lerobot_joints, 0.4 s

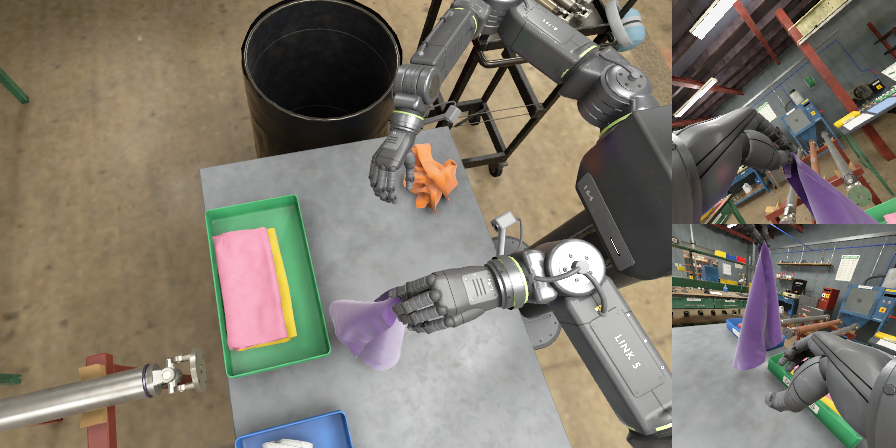R joints 90 67 -86 111 116 -36 11, 507 -139 1075, -10 59 -80, 84 48 25, 38, tips 12 14 105, 18 65 105, 3 65 105, -11 65 102, -23 67 92. L joints 112 37 -87 108 33 -75 84, 617 90 1270, 70 -7 -71, -71 -8 -70, 0, tips 12 -36 105, 20 -40 105, 2 -39 106, -11 -38 102, -24 -40 92. Torso joints 709. Base. Camera 751 173 1809, -14 -35 -93, -97 23 6
{"right_j1.pos": 89.9, "right_j2.pos": 66.7, "right_j3.pos": -86.4, "right_j4.pos": 111.2, "right_j5.pos": 115.5, "right_j6.pos": -35.9, "right_j7.pos": 10.7, "right_grip.pos": 48, "right_thumb_x.pos": 12.3, "right_thumb_y.pos": 13.8, "right_thumb_z.pos": 104.7, "right_index_x.pos": 17.7, "right_index_y.pos": 64.8, "right_index_z.pos": 105.0, "right_middle_x.pos": 3.4, "right_middle_y.pos": 64.9, "right_middle_z.pos": 105.1, "right_ring_x.pos": -10.7, "right_ring_y.pos": 65.3, "right_ring_z.pos": 102.2, "right_little_x.pos": -23.2, "right_little_y.pos": 66.6, "right_little_z.pos": 91.5, "left_j1.pos": 111.6, "left_j2.pos": 37.1, "left_j3.pos": -86.6, "left_j4.pos": 108.0, "left_j5.pos": 33.2, "left_j6.pos": -74.9, "left_j7.pos": 83.6, "left_grip.pos": 0, "left_thumb_x.pos": 12.1, "left_thumb_y.pos": -35.9, "left_thumb_z.pos": 104.6, "left_index_x.pos": 20.1, "left_index_y.pos": -40.3, "left_index_z.pos": 105.0, "left_middle_x.pos": 1.8, "left_middle_y.pos": -39.4, "left_middle_z.pos": 105.7, "left_ring_x.pos": -10.8, "left_ring_y.pos": -38.4, "left_ring_z.pos": 102.4, "left_little_x.pos": -23.6, "left_little_y.pos": -40.3, "left_little_z.pos": 92.0, "t1.pos": 708.6, "forward.pos": 0.0, "left.pos": 0.0, "turn_left.pos": 0.0}

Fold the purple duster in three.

{"right_j1.pos": 89.3, "right_j2.pos": 73.4, "right_j3.pos": -89.8, "right_j4.pos": 118.2, "right_j5.pos": 111.1, "right_j6.pos": -25.4, "right_j7.pos": 28.5, "right_grip.pos": 48, "right_thumb_x.pos": 12.3, "right_thumb_y.pos": 13.9, "right_thumb_z.pos": 104.7, "right_index_x.pos": 17.2, "right_index_y.pos": 64.4, "right_index_z.pos": 105.3, "right_middle_x.pos": 3.2, "right_middle_y.pos": 65.1, "right_middle_z.pos": 105.1, "right_ring_x.pos": -10.6, "right_ring_y.pos": 65.5, "right_ring_z.pos": 102.2, "right_little_x.pos": -23.8, "right_little_y.pos": 66.0, "right_little_z.pos": 92.0, "left_j1.pos": 124.2, "left_j2.pos": 28.6, "left_j3.pos": -99.7, "left_j4.pos": 103.2, "left_j5.pos": 40.5, "left_j6.pos": -82.8, "left_j7.pos": 92.4, "left_grip.pos": 0, "left_thumb_x.pos": 14.4, "left_thumb_y.pos": -53.3, "left_thumb_z.pos": 97.6, "left_index_x.pos": 16.8, "left_index_y.pos": -30.7, "left_index_z.pos": 100.7, "left_middle_x.pos": 3.5, "left_middle_y.pos": -33.3, "left_middle_z.pos": 102.6, "left_ring_x.pos": -10.8, "left_ring_y.pos": -38.3, "left_ring_z.pos": 102.4, "left_little_x.pos": -23.5, "left_little_y.pos": -40.2, "left_little_z.pos": 92.0, "t1.pos": 708.6, "forward.pos": 0.1, "left.pos": -0.1, "turn_left.pos": 0.0}
